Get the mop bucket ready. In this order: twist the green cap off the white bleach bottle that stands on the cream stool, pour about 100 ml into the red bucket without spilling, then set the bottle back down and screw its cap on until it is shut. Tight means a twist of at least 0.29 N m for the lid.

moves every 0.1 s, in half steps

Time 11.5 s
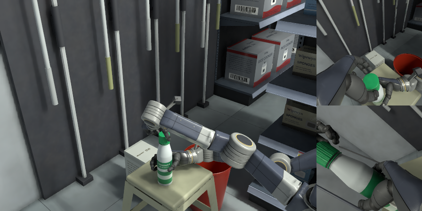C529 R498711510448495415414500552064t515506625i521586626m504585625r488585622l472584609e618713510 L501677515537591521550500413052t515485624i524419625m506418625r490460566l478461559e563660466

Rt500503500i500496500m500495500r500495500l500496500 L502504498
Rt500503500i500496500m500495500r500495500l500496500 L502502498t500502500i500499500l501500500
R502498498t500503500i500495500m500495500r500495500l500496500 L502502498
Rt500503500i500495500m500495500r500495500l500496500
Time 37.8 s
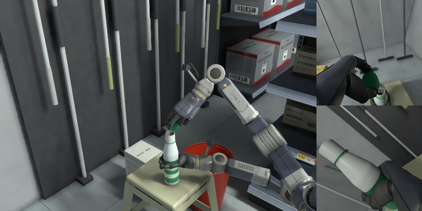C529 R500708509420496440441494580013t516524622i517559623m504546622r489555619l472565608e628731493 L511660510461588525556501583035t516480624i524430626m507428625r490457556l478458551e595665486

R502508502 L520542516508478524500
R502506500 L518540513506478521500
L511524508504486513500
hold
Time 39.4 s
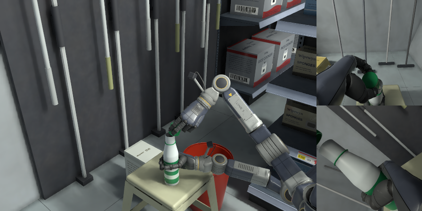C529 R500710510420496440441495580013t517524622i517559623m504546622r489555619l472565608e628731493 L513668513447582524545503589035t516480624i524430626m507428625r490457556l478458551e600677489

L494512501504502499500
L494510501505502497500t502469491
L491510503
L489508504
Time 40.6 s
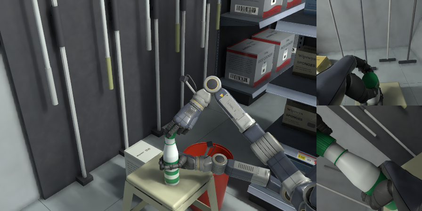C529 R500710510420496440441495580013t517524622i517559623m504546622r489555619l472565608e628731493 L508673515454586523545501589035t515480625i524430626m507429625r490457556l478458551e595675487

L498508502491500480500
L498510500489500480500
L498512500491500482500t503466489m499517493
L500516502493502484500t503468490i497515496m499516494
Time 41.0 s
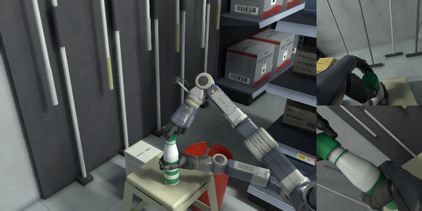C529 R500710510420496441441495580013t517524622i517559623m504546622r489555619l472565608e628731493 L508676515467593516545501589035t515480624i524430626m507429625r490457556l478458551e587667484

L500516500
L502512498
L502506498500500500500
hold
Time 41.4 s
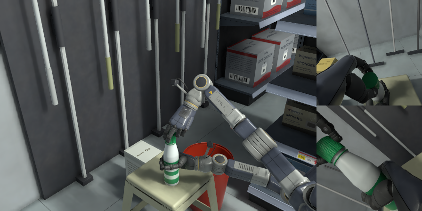C529 R500710510420496440441494580013t517524622i517559623m504546622r489555619l472565608e628731493 L508678515469594515546500589035t516480624i523430626m506429625r490457556l478458551e586667483

Lt503464488i498517495m500518493
Lt503461485i498519494m500519492
Lt504457483i497521493m499521491
Li497521493
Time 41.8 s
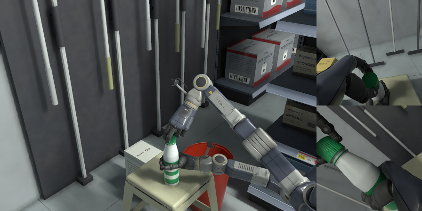C529 R500710510420496441441494580013t517524622i517559623m504546622r489555619l472565608e628731493 L508678515470594515546500589035t516479624i523430626m506429625r490457556l478458551e586667483

hold
R500498498500498498500 L502500500500506500500
R500498498500496498500 L502500500500516500500e523518510
R500498498500492500500 L502502498500532500500
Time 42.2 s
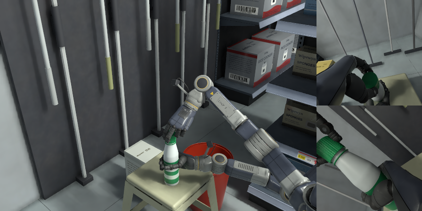C529 R500710509421496439439495579013t517524622i517559623m504546622r489555619l472565608e628731494 L508678515471594518553500585035t516479624i523430625m506429625r490457556l478458551e588669484

R502498498500490500500 L500502498500548500500
R503498496500488498500 L500502498500558500500e544532518
R501498496500486498500 L500502498500560502500
R501498496500486500500 L500502498500560502500
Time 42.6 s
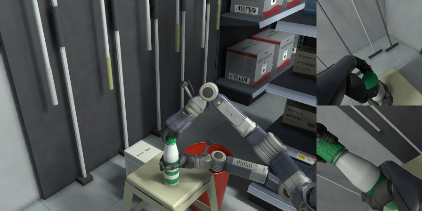C529 R501710509427496432432495573013t517524622i517559623m504546622r489555619l472565608e627730496 L508678515481594529583500555035t517479624i523430625m506429625r490457556l478458551e597676488

R501498496500486500500 L500502498500562500500
R502498498500486498500 L498502498500562500500t502458483
R502498498500488498500 L500502500500560502500e502486500
R502498498500488500500 L500502500500560502500
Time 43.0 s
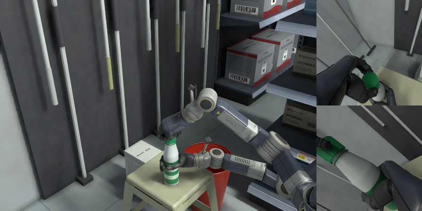C529 R501710508434496425425495566013t516524622i517559623m504546622r489555619l472565608e626728499 L508678515495594534599500513035t516479624i523430625m506429625r490457556l478458551e600675489

R502498498500486500500 L500502500500562500500
R500498498500486498500 L498502500500562500500
R500500498500486498500 L498502500500562500500e468468486
R502500498500488498500 L500502500500562500500
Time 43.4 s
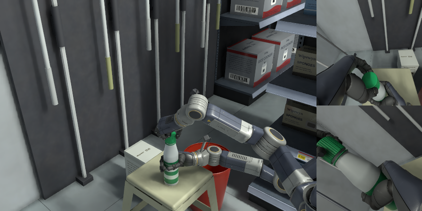C529 R502710507442496419419494559013t516524622i517558623m504546621r489555619l472565608e624725502 L508678515511594533595500467035t516479624i523430625m506429625r490457556l478458551e595669487

R503500496500488498500 L500502502500562500500t501458483
R503500496500486498500 L500502500500562500500
R502500498500486498500 L500502500500560500500
R502500498500486498500 L500502502500560500500
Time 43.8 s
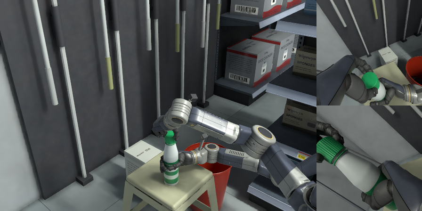C529 R502710507450496414414494550013t516524622i517558623m504546621r489555619l472565608e622721505 L508678515524594524571500429035t515479624i523430625m506429625r490457556l478458551e583663481

R502500498500486498500 L502502502500562500500e434480458
R503500496500488500500 L502502500502556500500
R505498497500490500500 L502500500502544500500
L502500500500530500500
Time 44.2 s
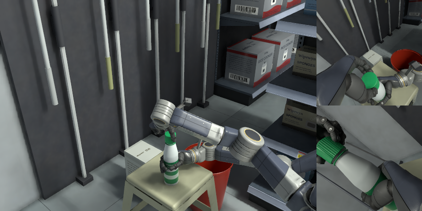C529 R503709506457496410410494544013t516524622i517558623m504546621r489555619l472565608e620716509 L508678515531594515541501409035t515479624i523430625m506429625r490457556l478458551e571659473

hold
hold
hold
hold
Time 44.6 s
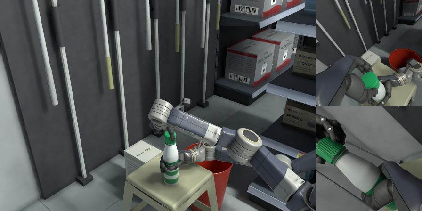C529 R503709506457496410410494543013t516524622i517558623m504546621r489555619l472565608e620716509 L508678515532594514538501407035t515479624i523431625m506429625r490457556l478458551e569659471

hold
hold
hold
Lt501466488i498517495m500518493
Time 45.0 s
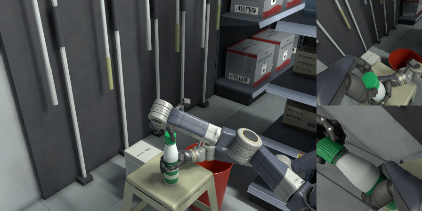C529 R503709506457496410410494543013t516524622i517558623m504546621r489555619l472565608e620716509 L508678515532594514538501407035t515479624i523430625m506429625r490457556l478458551e569659471

Lt500486497i499507499m500507498
Lt500501500i500499500m500499500
Lt500501500i500498500m500498500
Lt500502500i500497500m500497500
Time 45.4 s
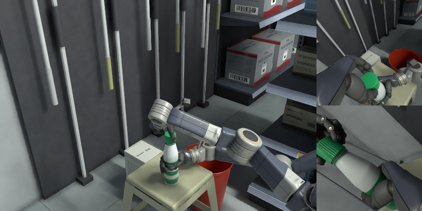C529 R503709506457496410410494543013t516524622i517558623m504546621r489555619l472565608e620716509 L508678515532594514538501407040t515482624i524428626m505426625r490457556l478458551e569659471

Lt500503500i500496500m500496500
Lt500510500i500490500m500489500r500501502l500501501
Li500490500m500491500r500502506l501502505
Lt500505500m501495500r500501504l500502504
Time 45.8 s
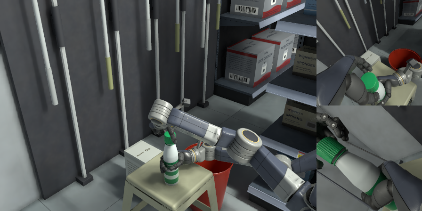C529 R503709506457497410410495543013t517524622i517558623m504546621r489555619l472565608e620716509 L508678515532594513538501407058t514491624i524418626m506416625r490459560l478460554e569659471

Lt501500500r500503504l501501506
Lr500502504
R502500500500502500500 L502498498500484500500l501501504
R500500500500506500500 L503498496500466498500l500500502
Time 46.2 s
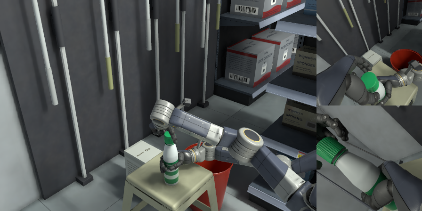C529 R503710506456497410411495544013t517524622i517558623m504546621r489555619l472565608e620716509 L508678515531594516545501411058t515490624i524417626m506416625r490461564l479461559e570660472

R500500500500512500500 L503500496503444496500r500499502l500500501e559514545
R500500500500516500500 L501500496503428494500
R500500502500518500500 L503498494503420494500e579524547
R500498502500518500500 L505498495505418497500
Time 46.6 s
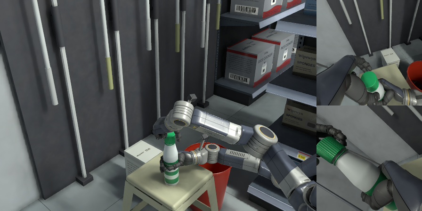C529 R502710507445497416416495555013t517524622i517558623m504546621r489555619l472565608e622722505 L508678514521592534585500447058t515490624i524417626m506416625r490460566l479461560e585663482

R500498502500518500500 L507498495505418497500
R500498502500518502500 L507500495505418497500e568540526
R500498502500516502500 L507498497502418498500
R500498502498516500500 L508498499500418500500
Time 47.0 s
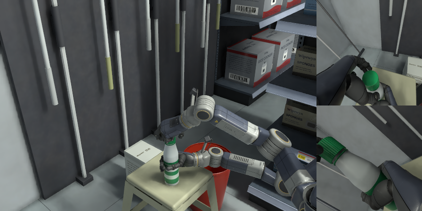C529 R501710508435497424424495565013t517524622i517558623m504546621r489555619l472565608e625727500 L508678514498590542600499507058t515490624i524417626m506416625r490460566l479461560e600672488

R500498502500518500500m500496499l499499501 L508500503500418500500
R500498502500518500500 L506500503500418500500
R500498502500518500500 L506498503500418500500e488512498
R500498502500516500500m501495497l501497500 L506498503500420500500
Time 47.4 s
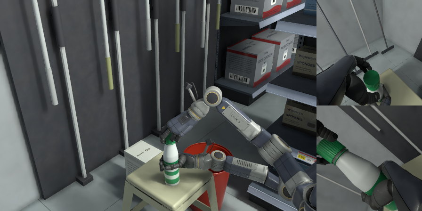C529 R500710509425497434434495575014t517524622i516558623m504546622r488555619l471565609e627730496 L509678514473591533577500563058t515490624i524417626m506416625r490460566l479461560e602678489

R500498502500514502500 L504498503500432500500
R500498500500510502500 L502500502500450500500
R500496500500506500500 L502498500502474500500
R502496500 L502498498502492500500
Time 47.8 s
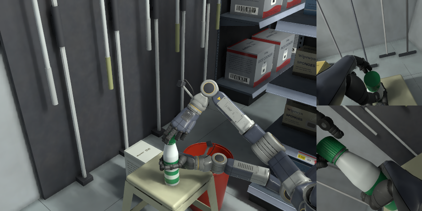C529 R500710509421497439439495579013t517524622i517558623m505546621r489555619l472564609e628731494 L508678514464590523554500584058t515490624i524417626m506416625r490460566l479461560e596675488

Rt501537487i503480494m500496499l501497499 L502498498
hold
hold
hold
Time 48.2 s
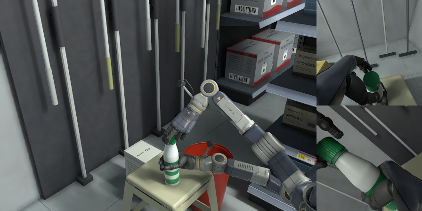C529 R500710509421496439439495579014t517523622i518560624m504546622r489555619l473563609e628731494 L509678514464590523554500584058t515490624i524417626m506416625r490460566l479461560e596675488

Ri502478492m501495497l500499500
hold
Lt500495500i500505500m500505500
Rt501539486i495482493m499498499l498498500 L500500502
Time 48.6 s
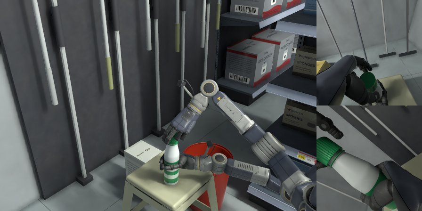C529 R500710509421496439439495579014t517522622i525556623m505545621r489555619l474566609e628731494 L508678514464590523554500584053t515488624i524419626m506419625r490460566l479461560e596675488

L499500504t500495500i500505500m500505500
L500498502t500496500i500505500m500505500
Rt504538487i503482494m501497499l501498500 Lt500496500i500506500m500505500
Lt499496500i500506500m500505500
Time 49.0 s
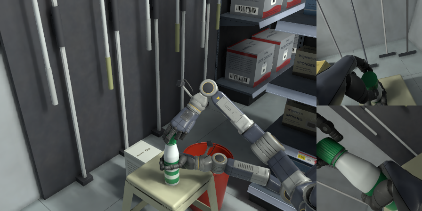C529 R500710509421496439439495579014t516523622i520558623m505545622r488555619l473565609e628731494 L508678515464591523554500584042t516482625i524426626m506424625r490460566l479461560e595675488

Lt499496500i500506500m500500499
Lt500496500i500506500m500499500
Ri498480493l499498500 Lt500495500i500506500
Lt501492499i499505499m500504500
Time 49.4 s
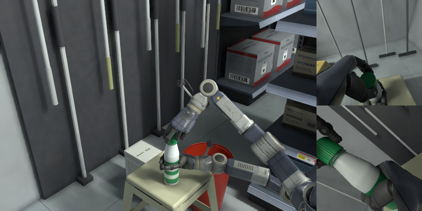C529 R500710509421496439439495579014t517522622i524557624m505545622r489555619l474566609e628731494 L508678515464590523554500584036t515479625i524432626m506424625r490460566l479461560e595675488

L502498500500504500500t501483496i499509497m500509498r500500497l500500497
R500498498502496500500t503539486i495479491 L502498498500516500500t502477493i498512496m499512496l501500497
R500498498502494500500 L501500496500530500500t503473492i498513496m499513496r500500497e527514507
R502500498502490498500 L501500496500546500500t502473491i498514496m500514496r500500497l501499498
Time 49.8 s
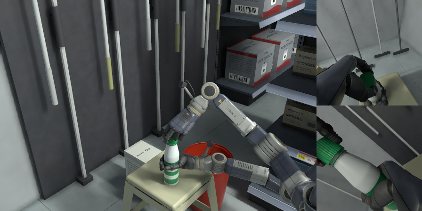C529 R500709509423496436436494577013t516523622i518556623m505545622r489555619l472565609e628730495 L508679515469591529567500574031t517475624i523433625m506426625r490460562l479461557e598676488

R502500500500488498500i501484494l501498500 L501496496500556500500t501469489i498516495m500515495l500500498
R502500500498488498500 L501496496500562500500t502466486i498518494m500517494r500500497l500500498
R502498500498486498500 L499496494500562500500t502464484i498519493m500519493r500500497l500500498
R502498500498486498500 L499496494502562502500i498518494l500499498e510482500
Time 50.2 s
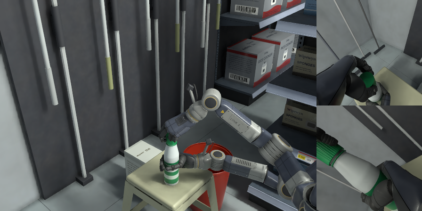C529 R501710508430497429429494570013t517522622i521556623m505545622r489555619l473566609e627729497 L508679515485591539593499537029t517474624i524435625m506426625r490460559l479460554e603678489

R504498503498486498500t505538487i499482494 L497496495502562502500t501465485i497517494r500499498l500499498
R504498503498486500500 L497496495500562500500l500499498
R504496501498486500500 L495494495500562500500
R506496501498486500500i496478490m499498499 L495496495502564502500r499499499l500499499
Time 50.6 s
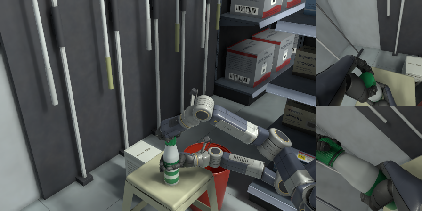C529 R501710507438497422422495562014t519522622i524557624m505545622r489555619l474566609e625727501 L508679515505591542600499491029t517475624i524435625m506427624r490459557l478459552e600671488

R506494501500488502500 L494496497502564502500e450462483
R506496501500488502500i497479491m500498499l501498499 L494496497500562500500
R506496501498486502500i499483494m501497498 L496494497502560500500i498516494r500499499
R506498501498488502500 L498496500502556502500
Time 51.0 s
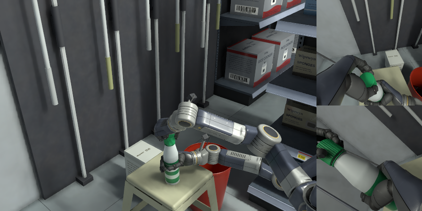C529 R502710507445497416417495555013t518523622i520557623m505544621r489555619l475564608e623723504 L508679515522591536585500448028t520475624i524436625m506428624r490458556l478458551e589664484

R506498501500490502500i500483494m500498499l500501500 L498494500502550502500t498464484m500517494r500499499
R506496499500490500500i499481493m500499501 L498494500502540500500e450480471
R506496499500492500500 L500494498500534500500t494463484m500515495
R506496501500494502500m500498499 L500494498500526500500t497463484i498514496m499521494r500499500
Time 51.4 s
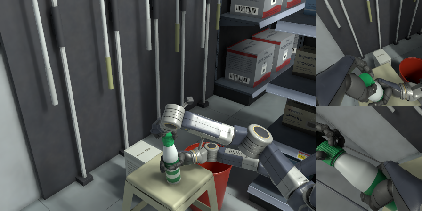C529 R502710507450497413414496550014t519523622i520558623m505546623r489555619l474565608e622721506 L508679515531591528567500426020t518470623i523442622m506428624r490457556l478458551e580661479

L498494498502516500500m499522493
R504496499501498504500 L498494498500508500500t498465484m500524492
R504496499501498504500 L498496498i499503500m500528489
hold
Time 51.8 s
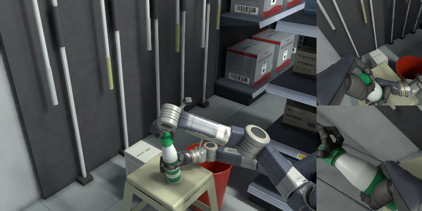C529 R502710506452497412412497548013t520523622i520559624m505545622r489555619l474565608e621719507 L508679515533590527563500422002t515461621i522451621m509436624r490457556l478458551e577660477

Rt501537487i500478492m500498499l499501501 Lt500467484
Lt505476487i498513494m496512495
Ri502480493l499500500 L497498495500500500500t506479489i498515493m496511496
R507498505497500504500i504482494l500499500 L497498495500510500500t506480489i497515493m497512495
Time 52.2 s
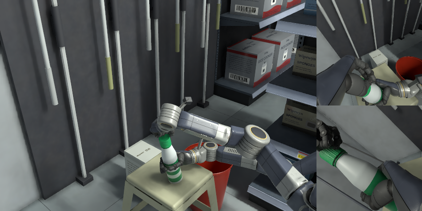C529 R502710506452498412412496548013t518524622i517559623m505544621r489555619l473566609e621719507 L508678515534590527562500421000t515448616i524454621m505444622r490457556l478458551e577660477

R507498505497498504500 L497500495500520500500t505481489i495512495m499514494
R505496507497498504500i502480493l500499500 L497500495500516502500t504483490
Rt502537487i501479492 Lt504484491
R506496511495502505500 L497498491498500500500t503490495i496507497m502509496
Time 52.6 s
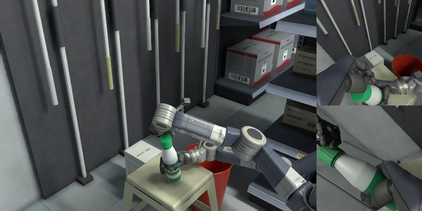C529 R503711505454500411411496546013t520523622i525558623m505544621r489555619l473565609e621718508 L509679516536590523553501415000t516437612i523457620m504453619r490457556l478458551e573660474

R506494511i498477491l501499500
R506490511i493475489l501498500 Lt503492496i496509497m500507497
Rt500537487i495476490m500499500 Lt501492495i494513495m498509495
Ri499479493l502499500 Lt502492495i494515493m499510494
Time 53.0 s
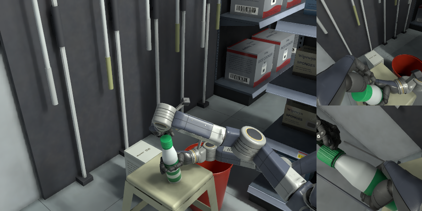C529 R503710505454499411411495546013t518523622i520558623m505544622r489555619l472564609e621718508 L508678515536590523553500416000t516436613i524453624m505452621r490457556l478458551e573659474

R502496500500500498500 L502498500500500500500t503491495i495516491
Li495516491
Ri498476490m500498499l503500500 Lt501491495i496515491m499508495
Li497514491m499507496
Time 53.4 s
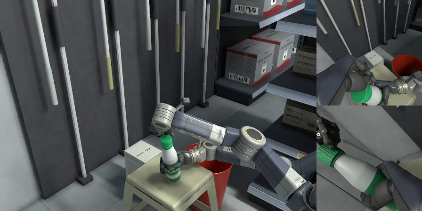C529 R503710505455501411411496545013t518523622i519558623m505544622r489555619l474565609e620718508 L508678516536590523553501415000t516436613i522454623m506455619r490457556l478458551e573659474

Lt501491495i498515490m499506495
Ri501481493l502500499 Lt499495499i500511492m498501499r500499498l500499499
R504498503 Lt498502503i501506494m498496501l500499498
Ri502482494l501501500 Lt498510507i504503496m498493503r500499498
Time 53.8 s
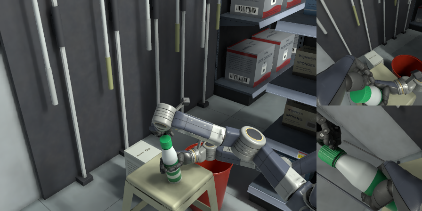C529 R503710505455501411411495545013t517523622i517558623m504544622r489555619l474565608e621718508 L508678516536590523553501415000t513435614i522457619m504454618r490456554l478457550e573659474

Lt499518511i506498500m500490505r499499498l500499498
Lt497524510i505492503m500489505
Lt496520507i504494502r500501502l501501502
Ri502480493m500497498 Lt495516505i503498501m500492504r500501504l501502504
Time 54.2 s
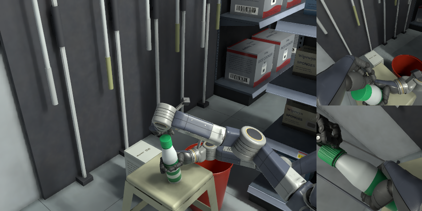C529 R503710505455501411411496545013t517524622i519559623m504544622r489555619l474565609e621718508 L508678516536590523553501415000t515446622i526452620m504448621r490457555l478457550e573659474

Lt496513503r500502505l501502504
Ri500478492 Lt497507503i500502501m500498502r500501504l501502504
Ri497476490 Lt499493496i498507499m500504499
Ri498477491m501497499 Lt502480486i495513496m500511495l501500500
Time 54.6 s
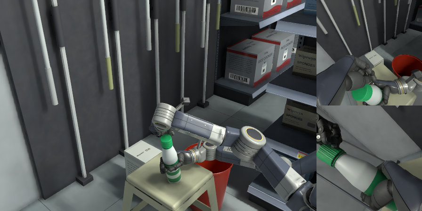C529 R503710505455501411411496545012t518523622i520558623m504543621r489555619l474566609e621718508 L508678516536590523553501415000t515444621i525454622m504449621r490458560l479460554e573659474

Ri500479492 Lt502484488m500510496r500499498l500499498
Rm500498499 Li497512495
Ri498478491m500501501 Lt506484489i500514494m503509496r500499497l500499498
Lt507479486i500513494m501509496
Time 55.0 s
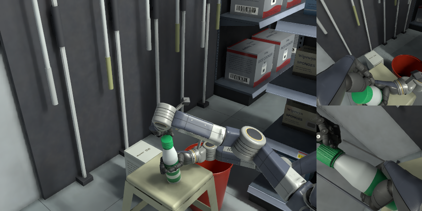C529 R503710505455502411411496545013t518523622i522557623m505545622r489555619l475566609e621718508 L508678516536590523553500415000t514444619i520457622m504453620r490457557l478458552e573659474

Rt503537487i497478491m500498499 Li498514493m501509496
Ri499480492 Lt505479485
Li496512494m499505499
Ri500481493m500497498l501500500
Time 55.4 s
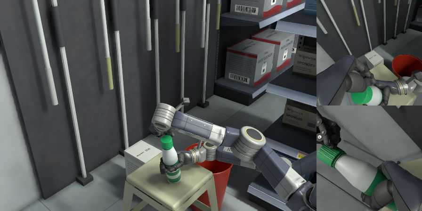C529 R503710505455501411411494545012t517523622i517557622m504544621r489555619l474566609e621718508 L508678516536590523553501415000t515445619i522457622m505457617r490457556l478458551e573659474

Ri502483495 Lm499505499
R503498507496500499500i503484496m501496498 Lt505478485
hold
Ri501478492m500498500 Lt504480487i495513492m499504499r500499498l500500499
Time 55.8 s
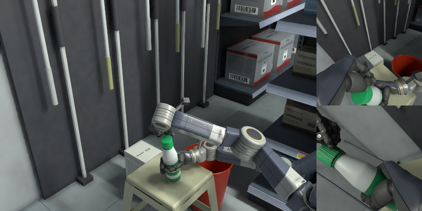C529 R503710505455502411411494545013t517523622i520560624m505543621r489555619l475566609e621718508 L508678516536590523553501415000t516445619i523456623m505457618r490457556l478458551e573659474

Ri500477491m499502502 Lt502487493i497509494m499500501l500499498
Rm500501501l499500500 Lt500494498i499505496m498497504r499499498
Rt504537487m501496497 Lt500502502i502500499m498493507r499499498l500499498
Lt500510505i504497501m499490508r500499498
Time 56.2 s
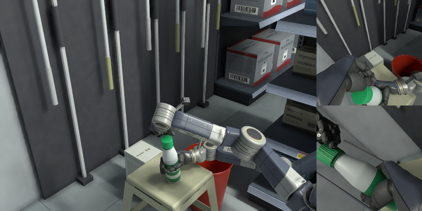C529 R503710505455502411411495545013t518523622i521558623m505544621r489555619l474566609e621718508 L508678516536590523553501415000t515444619i524456622m504456621r490456554l478457549e573659474

R503496505i499478491m500499499l501499500 Lt498513505i502496502m499491506r500500501l500501501
Rm499503502 Lt497512504r500501503l501502503
Ri500479492m499502502 Lr500502505l501502504
Ri502482494m500499500 Li501499501l501501504
